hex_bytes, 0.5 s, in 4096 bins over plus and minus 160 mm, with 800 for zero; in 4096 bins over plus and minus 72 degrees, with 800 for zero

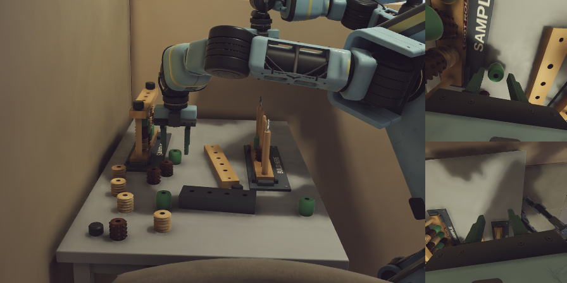R 153 282 1638, -1 100 0, 99 1 14, 50. L -89 463 1334, 0 100 0, 100 0 -1, 50. Base. Camera 504, 1 31 95, 100 -3 0

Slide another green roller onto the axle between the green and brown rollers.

8008008008008008008AB7FD8027FC800800800CB6800800800
